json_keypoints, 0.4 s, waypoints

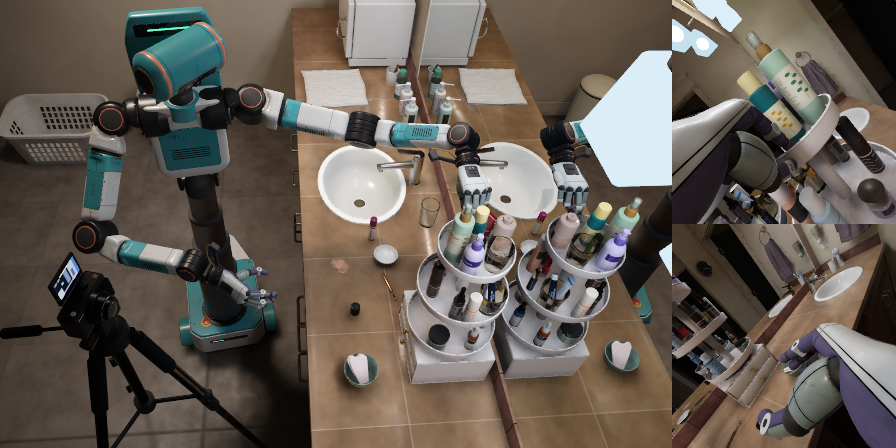R 483 165 264, -16 94 -29, 99 16 -4, 63, tips 15 8 122, 21 87 123, 4 87 123, -12 87 119, -27 88 105. L 547 690 510, 54 -7 -84, -83 12 -54, 4, tips 15 -41 122, 24 -60 122, 7 -58 122, -8 -29 64, -17 -31 56. Camera 1401 94 1602, -62 18 -76, 23 97 4
{"right": {"points": [503.1, 52.3, 299.0, 442.2, 158.7, 265.5, 524.5, 171.9, 261.7], "thumb": [15.1, 8.4, 122.1], "index": [21.1, 87.1, 123.1], "middle": [4.1, 86.5, 122.9], "ring": [-12.1, 87.5, 119.3], "little": [-27.5, 87.6, 104.7]}, "left": {"points": [483.0, 699.2, 611.0, 537.7, 691.7, 503.9, 557.3, 688.9, 516.6], "thumb": [14.9, -40.7, 121.7], "index": [23.5, -60.4, 122.5], "middle": [6.7, -58.2, 122.4], "ring": [-8.0, -28.6, 64.3], "little": [-16.9, -31.2, 56.4]}}

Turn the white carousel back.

{"right": {"points": [502.4, 52.4, 298.5, 441.4, 158.7, 265.1, 523.7, 172.0, 261.3], "thumb": [15.1, 7.5, 122.0], "index": [21.0, 87.0, 123.2], "middle": [4.3, 86.9, 123.4], "ring": [-12.2, 87.7, 119.3], "little": [-27.4, 87.8, 104.6]}, "left": {"points": [482.5, 698.4, 611.0, 536.0, 691.2, 503.0, 558.6, 687.9, 517.8], "thumb": [14.9, -38.7, 121.9], "index": [23.5, -62.3, 122.6], "middle": [6.7, -60.1, 122.8], "ring": [-8.6, -28.7, 63.7]}}
